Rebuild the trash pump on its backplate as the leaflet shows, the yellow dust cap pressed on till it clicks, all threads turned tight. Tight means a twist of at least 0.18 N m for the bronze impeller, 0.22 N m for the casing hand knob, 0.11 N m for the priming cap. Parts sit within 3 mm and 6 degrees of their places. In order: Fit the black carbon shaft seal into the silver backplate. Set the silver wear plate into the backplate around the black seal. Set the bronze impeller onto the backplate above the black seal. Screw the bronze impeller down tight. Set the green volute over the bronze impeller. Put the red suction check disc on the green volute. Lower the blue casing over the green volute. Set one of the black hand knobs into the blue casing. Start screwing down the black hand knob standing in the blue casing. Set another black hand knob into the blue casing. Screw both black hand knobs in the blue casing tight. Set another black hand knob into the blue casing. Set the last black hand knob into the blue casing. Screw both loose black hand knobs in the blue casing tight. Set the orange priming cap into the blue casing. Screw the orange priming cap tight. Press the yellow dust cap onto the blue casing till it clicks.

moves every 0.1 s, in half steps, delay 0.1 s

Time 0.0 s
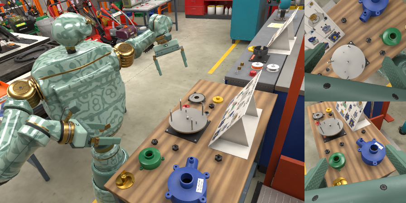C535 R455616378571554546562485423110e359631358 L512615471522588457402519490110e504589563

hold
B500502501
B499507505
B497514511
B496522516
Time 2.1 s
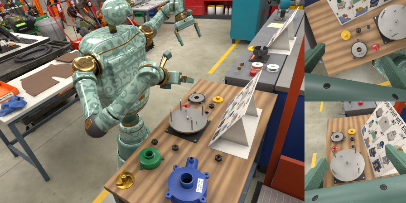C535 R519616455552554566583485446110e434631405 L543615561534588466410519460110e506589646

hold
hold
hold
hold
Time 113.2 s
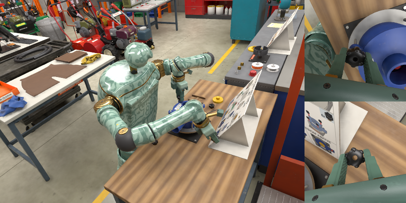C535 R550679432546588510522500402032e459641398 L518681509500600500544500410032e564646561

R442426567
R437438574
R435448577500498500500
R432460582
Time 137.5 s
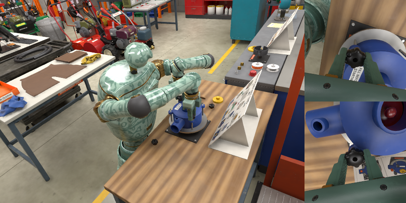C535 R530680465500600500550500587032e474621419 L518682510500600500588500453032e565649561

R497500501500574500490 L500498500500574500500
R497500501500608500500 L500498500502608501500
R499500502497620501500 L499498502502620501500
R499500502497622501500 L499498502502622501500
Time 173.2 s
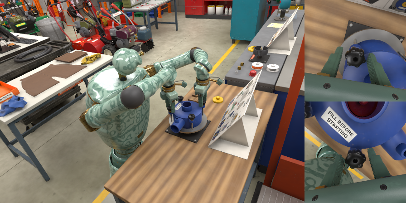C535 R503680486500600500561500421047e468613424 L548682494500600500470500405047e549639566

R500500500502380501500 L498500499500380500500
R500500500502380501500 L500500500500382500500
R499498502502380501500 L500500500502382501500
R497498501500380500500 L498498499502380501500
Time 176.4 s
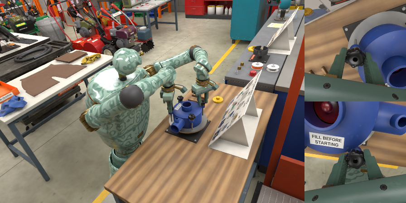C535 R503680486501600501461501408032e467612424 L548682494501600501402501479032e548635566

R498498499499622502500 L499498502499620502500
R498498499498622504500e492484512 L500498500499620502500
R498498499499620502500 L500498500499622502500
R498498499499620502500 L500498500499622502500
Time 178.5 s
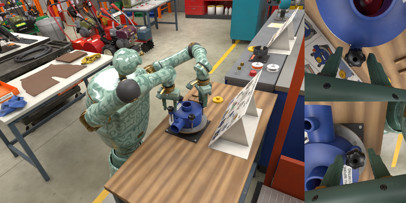C535 R503680486500600500401500514047e465608427 L548682494500600501455500589047e547632567

R500500500500380500500 L497498501500380500500
R500500500500380500500 L497498501500380500500
R499498502502380501500 L500498500500380500500
R499498502502380501500 L499500502500380500500e504510502
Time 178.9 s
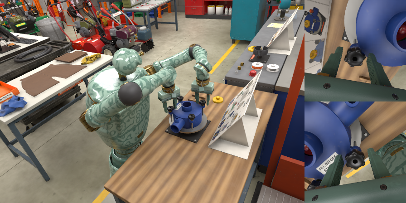C535 R503680486500600500425500434047e467611425 L548682494500600500403500524047e548634567

R499498502500380500500 L497500501500380500500
R499500502500380500500 L497500501500380500500
R500500500500380500500 L498500499500382500500
R500500500502382501500 L498500499500380500500
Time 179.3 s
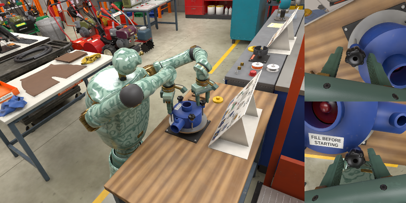C535 R503680486500600500501500400047e468612425 L548682494500600500419500442047e548637566

R497498501502382501500 L498498499500380500500
R497498501501380498500 L498498499500380500500
R499500502501380498500 L498498499500382500500
R499500502500380500500 L498500499502382501500
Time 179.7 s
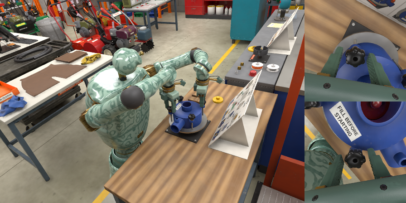C535 R503680486500600500577500436047e469614424 L548682494500600500491500400047e549640566

R499498502502380501500 L500500500502380501500
R498498499502380501500 L500498500500380500500
R498500499500380500500 L498498499500380500500
R497500501500380500500 L498500499500380500500
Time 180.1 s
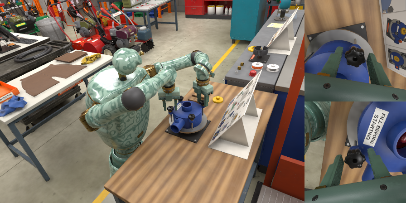C535 R503680486500600500599500516047e469615423 L548682494500600500570500428047e550644564

R497500501500380500500 L500500500500380500500
R498498499500382500500 L499500502500382500500
R498498499500382500500 L499498502502382501500
R498498499502388501500 L500498500502388501500
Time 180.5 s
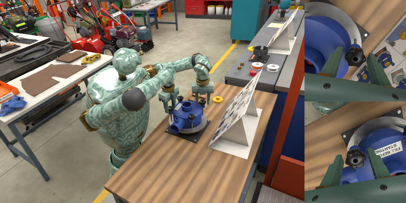C535 R503680486500600500552500585047e469615423 L548682494500600500600500506047e551649563

R500500500502420501500 L500500500500420500500
R500500500500458500460 L500500500500458500460
R499500502498484499460 L499498502500484500460
R497498501500496500461 L497498501500496500464
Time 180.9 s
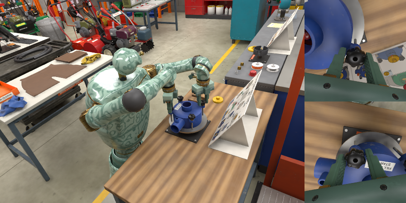C535 R503680486500600500516500599032e470616423 L548682494500600500590500544032e551651562

hold
R497498501500508500500 L497498501500510500500
R497498501500548500500 L497498501500550500500
R497498501497594501500 L497498501500592500500
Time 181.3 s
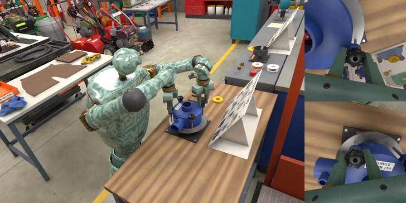C535 R503680486500600500528499596032e470616423 L548682494500600500595500531032e551650563

R497498501497616501500 L497498501500616500500
R497498501497620501500 L497498501498620499500
R499498502497622501500 L497498501498622499500
R499498502497622501500 L497498501498622499500
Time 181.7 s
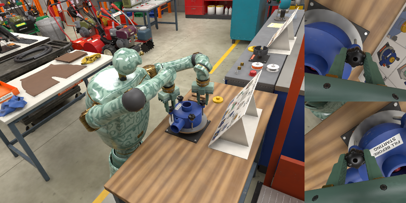C535 R503680486500600501591499542032e469616423 L548682494500600501586500449032e550645564

R499498502497620501500 L497498501498622499500
R499498502499620502500 L497498501498622499500
R499498502499622502500e496492507 L497498501497620501500
R500498500499622502500 L497498501499620502500
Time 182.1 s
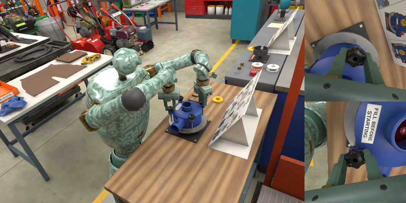C535 R503680486501600500591500458032e469615423 L548682494500600501517501401032e550641565

R500498500499622502500 L497498501499622502500
R500498500499622502500 L497498501499622502500
R500498500499622502500 L499498502499620502500
R500498500499620502500 L499498502499620502500
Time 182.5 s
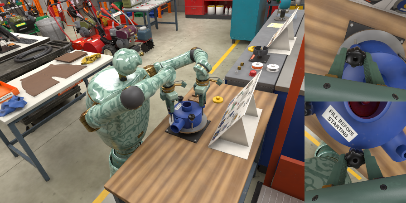C535 R503681486501600500526500403032e468613424 L548682494501600501435501424032e549638566

R500498500499620502500 L499498502499622502500
R501498498499622502500 L499498502499622502500
R501498498499622502500 L498498499499622502500
R501498498499622502500 L498498499499620502500
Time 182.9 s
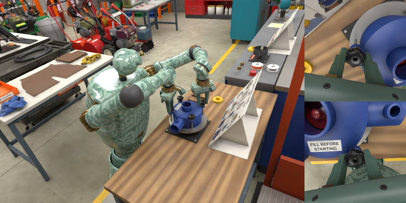C535 R503681486501600500443501418032e467612425 L548682494501600500400501501032e548635567

R499500497499622502500 L498498499499620502500
R499500497499622502500e493484510 L498498499499622502500
R499500497499622502500 L498498499500622500500
R499500497499622502500 L498498499500622500500
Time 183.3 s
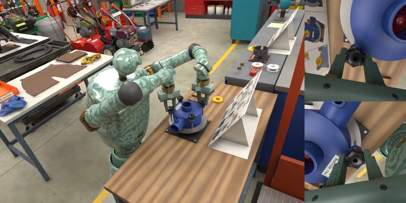C535 R503681486501600500400501491032e466609426 L548683494500600500436500577032e547632567

R499500497499620502500 L498498499500622500500
R498498499499612502500 L498498499500614500500
R498498499499574502500 L498498499500572500500
L498498499500528500500
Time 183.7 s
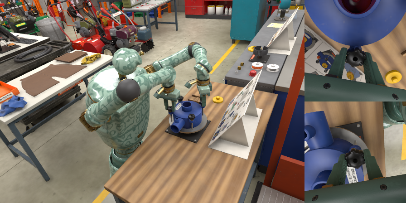C535 R503681486501600500420501561032e465607428 L548683494500600500505500600032e546630567

hold
hold
R498498499499500502515 L498498499500500500515
hold
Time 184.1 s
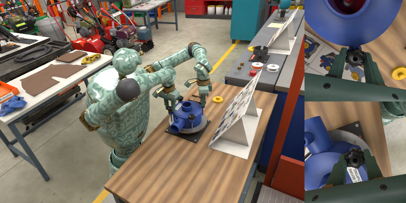C535 R503681486501600500422501562040e465607428 L548683494500600500507500600044e546630567

hold
R498500499
R498500499500492500500 L499500502500492500500
R500500500500452500500 L499500502500452500500
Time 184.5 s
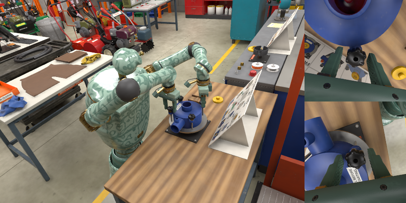C535 R503681486500600500421500561047e465607428 L548682494500600500505500600047e546630567

R499500502502408501500 L499498502500408500500
R499500502502386501500 L499498502500386500500
R500498500500382500500 L499498502500382500500e501504498
R500498500500380500500 L497500501500380500500
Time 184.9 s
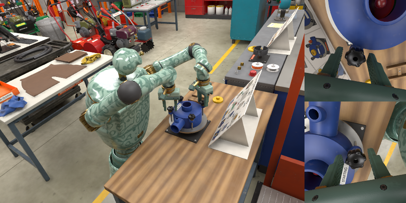C535 R503681486500600500400500492047e466609426 L548682494500600500437500578047e547632567

R500500500500380500500 L497500501500380500500
R499500502502380501500 L499498502500380500500
R499498502502380501500 L497498501500380500500
R499498502500380500500 L498498499500380500500
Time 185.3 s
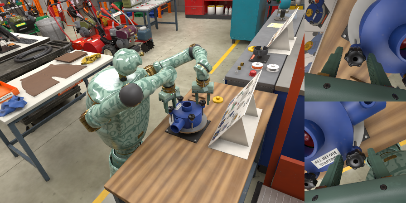C535 R503681486499600500441500419047e468612425 L548682494500600500400500502047e548634567

R500500500501380498500 L498500499500382500500
R499500502501380498500 L500500500500380500500
R497498501502380501500 L497500501500380500500
R497498501500380500500 L497498501500380500500
